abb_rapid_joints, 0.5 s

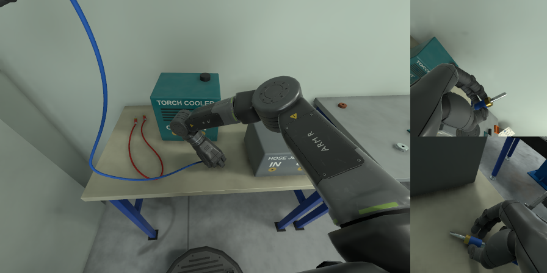R joints 93 2 -125 68 -72 98 34, 454 -118 18, 22 -26 -94, -83 -56 -4, 18, tips 15 32 124, 23 64 125, 6 64 125, -10 40 66, -21 39 60. L joints 92 57 -26 126 -88 67 -38, 336 118 594, 14 -99 9, -93 -9 36, 10, tips 14 -33 124, 23 -57 125, 6 -59 124, -10 -43 56, -22 -41 51. Torso joints 330. Base. Head -9 46. Camera 81 -9 562, 68 -11 -73, -15 -99 0
T_ROB_R: MoveAbsJ [93.3,2.2,-124.8,68.4,-72.4,98.0,34.0], vmax, fine, tool0;
T_ROB_R: g_MoveTo 17.8;
T_ROB_R: Set_thumb [15.3,31.6,123.9];
T_ROB_R: Set_index [23.3,64.5,125.1];
T_ROB_R: Set_middle [6.2,64.3,124.9];
T_ROB_R: Set_ring [-9.7,40.1,66.1];
T_ROB_R: Set_little [-21.5,39.1,59.6];
T_ROB_L: MoveAbsJ [91.7,57.1,-26.5,126.0,-88.1,67.3,-38.3], vmax, fine, tool0;
T_ROB_L: g_MoveTo 9.6;
T_ROB_L: Set_thumb [13.8,-33.4,124.0];
T_ROB_L: Set_index [23.3,-57.3,124.8];
T_ROB_L: Set_middle [5.7,-58.7,124.2];
T_ROB_L: Set_ring [-10.0,-43.1,55.8];
T_ROB_L: Set_little [-21.8,-41.5,50.7];
Set_torso [330.1];
Set_base [0.0,0.0,0.0];
Set_head [-8.7,45.7];

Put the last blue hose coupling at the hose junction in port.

T_ROB_R: MoveAbsJ [93.3,12.5,-121.3,76.1,-68.1,96.2,26.3], vmax, fine, tool0;
T_ROB_R: g_MoveTo 22.3;
T_ROB_R: Set_thumb [14.1,26.0,125.2];
T_ROB_R: Set_index [23.8,64.2,125.4];
T_ROB_R: Set_middle [6.1,64.0,126.0];
T_ROB_R: Set_ring [-9.6,40.1,65.9];
T_ROB_R: Set_little [-21.2,39.1,59.5];
T_ROB_L: MoveAbsJ [91.6,57.2,-26.4,126.0,-88.0,67.3,-38.4], vmax, fine, tool0;
T_ROB_L: g_MoveTo 0.0;
T_ROB_L: Set_thumb [17.1,-52.9,117.0];
T_ROB_L: Set_index [22.3,-47.3,120.8];
T_ROB_L: Set_middle [5.8,-50.7,121.2];
T_ROB_L: Set_ring [-10.1,-43.3,55.7];
T_ROB_L: Set_little [-21.1,-40.6,51.4];
Set_base [0.2,-0.2,0.0];
